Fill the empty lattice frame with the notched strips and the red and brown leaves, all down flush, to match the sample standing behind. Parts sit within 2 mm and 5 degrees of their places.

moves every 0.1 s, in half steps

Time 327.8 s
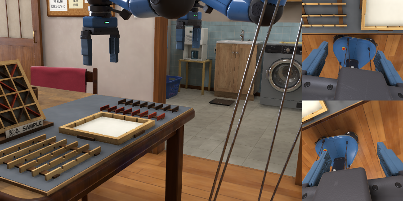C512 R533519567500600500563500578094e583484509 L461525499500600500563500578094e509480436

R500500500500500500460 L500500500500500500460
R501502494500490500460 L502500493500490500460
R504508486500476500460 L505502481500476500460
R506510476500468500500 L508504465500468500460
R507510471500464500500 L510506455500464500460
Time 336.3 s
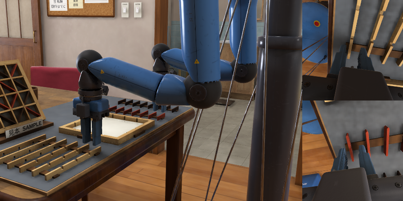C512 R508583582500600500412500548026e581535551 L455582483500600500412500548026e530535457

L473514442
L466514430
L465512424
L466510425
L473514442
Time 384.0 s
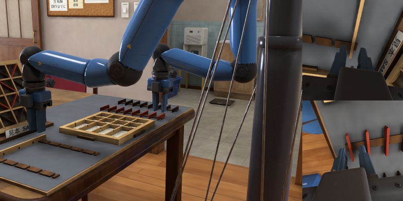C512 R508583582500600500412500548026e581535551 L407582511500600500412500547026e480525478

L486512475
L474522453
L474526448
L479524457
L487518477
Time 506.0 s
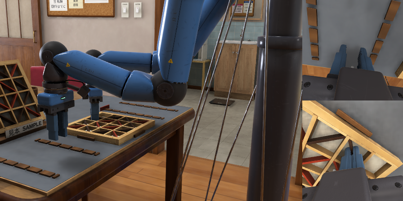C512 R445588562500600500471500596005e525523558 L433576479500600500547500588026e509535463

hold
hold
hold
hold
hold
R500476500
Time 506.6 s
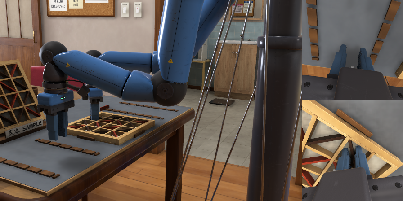C512 R445588562500600500471500596014e525523558 L433576479500600500547500588026e509535463

R500456504500498500513
R501460522500486500500
R503476546500474500500
R505488571500466500500
R504496589500464500500
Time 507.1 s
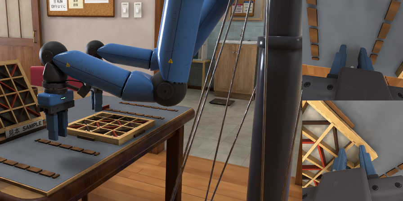C512 R446580575500600500451500587027e525523562 L433576479500600500547500588026e509535463

R504500598500464500500
R506500597500464500500
R505500596502466499500
R505500596503466501500
R505506596501464502500
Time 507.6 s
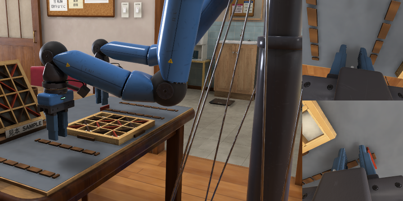C512 R447581602500600500425500566027e522520573 L433576479500600500547500588026e509535463

R505512591500464500500
R505512571502468499500
R502510545503476501500
R500504521501486502500
hold
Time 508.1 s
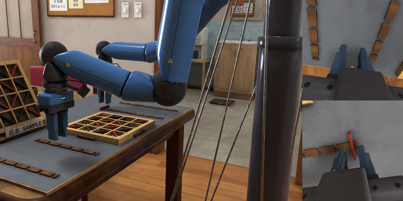C512 R448583616500600500412500547027e519516581 L433576479500600500547500588026e509535463

hold
hold
R500518500
R499534498
R499530498
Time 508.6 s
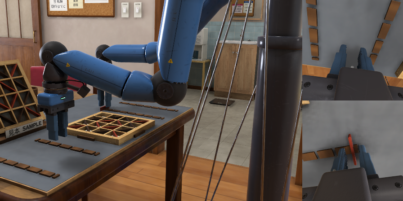C512 R448588615500600500412500547027e519515581 L433576479500600500547500588026e509535463

R499516498
hold
R500500500
R500500500500500500473
hold
hold
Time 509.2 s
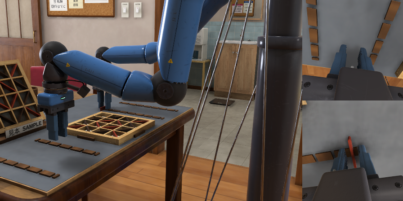C512 R448589615500600500412500547026e518515581 L433576479500600500547500588026e509535463

hold
hold
hold
hold
hold
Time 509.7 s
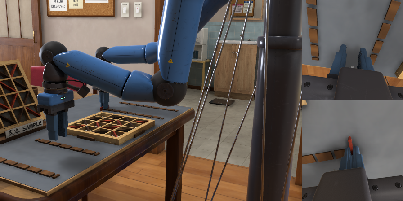C512 R448589615500600500412500547004e518515581 L433576479500600500547500588026e509535463

R502478499
R501458497500498500500
R502458483500486500500
R505470463499474498500
R508482443499466498500
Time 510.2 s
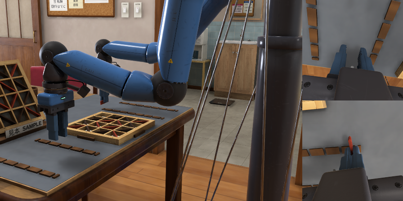C512 R448581610500600500406500535004e521518578 L433576479500600500547500588026e509535463

R508492432500464500500
R508500427500464500500
R508500427500464500500
R510500426500464500500
R510502426500466500500
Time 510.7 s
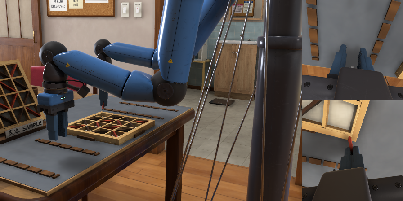C512 R450580589499600501400499500004e527524568 L433576479500600500547500588026e509535463

R507506425499466498500
R507510430499464498500
R505512447500468500500
R504510466498476501500
R502506483498486501500
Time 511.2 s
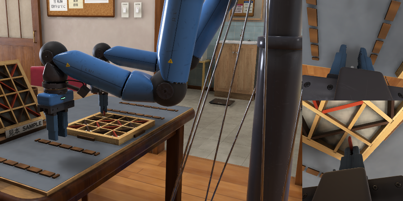C512 R452583575500600500404500472004e531526562 L433576479500600500547500588026e509535463

hold
hold
hold
R502506499
R503512501
R503516501
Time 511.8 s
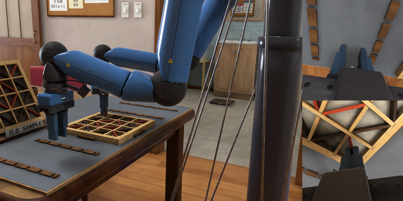C512 R452584574500600500404500471004e531527562 L433576479500600500547500588026e509535463

R500516500
R500516500
R500514500
hold
hold
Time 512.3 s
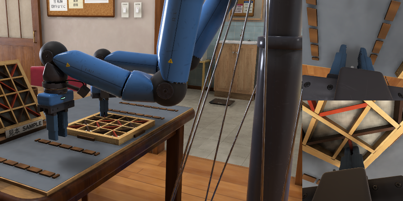C512 R452588574500600500404500471004e531527562 L433576479500600500547500588026e509535463

R500502500500500500514
R500502500500500500510
hold
R500500500
hold
hold
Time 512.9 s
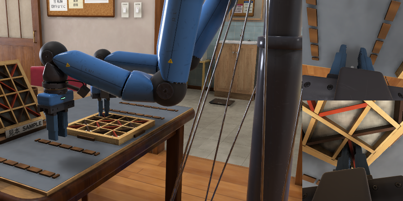C512 R452589574500600500404500471014e531527562 L433576479500600500547500588026e509535463

hold
hold
hold
R500476500
R504456503500500500540
R516460516500500500540
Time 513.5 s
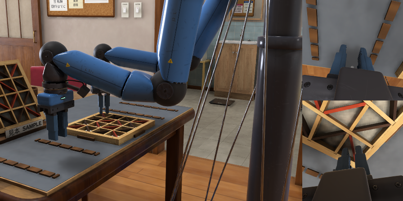C512 R452584575500600500404500471014e532527562 L433576479500600500547500588026e509535463

R533476534500500500540
R548488554500500500540
R560496567500500500533
R563496573
R565492572
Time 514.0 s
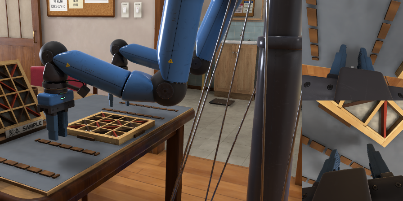C512 R468580592499600500404499471057e542531565 L433576479500600500547500588026e509535463

R564488570
R564488570501500497500
R565488572
R563488568
R547490552
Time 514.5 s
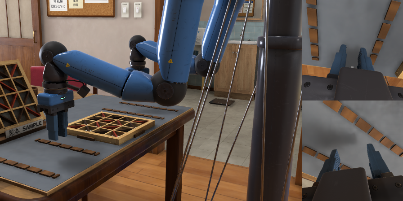C512 R485576611500600500404499471057e551533568 L433576479500600500547500588026e509535463

R529494532
R513498516
hold
R500500500
hold
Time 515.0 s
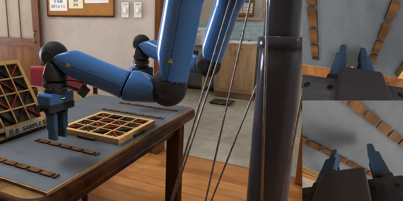C512 R488576614500600500404500471057e552533569 L433576479500600500547500588026e509535463

hold
hold
hold
hold
hold
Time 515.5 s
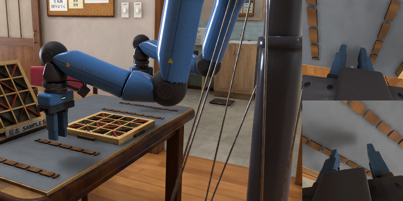C512 R488576614500600500404500471057e552533569 L433576479500600500547500588026e509535463

done
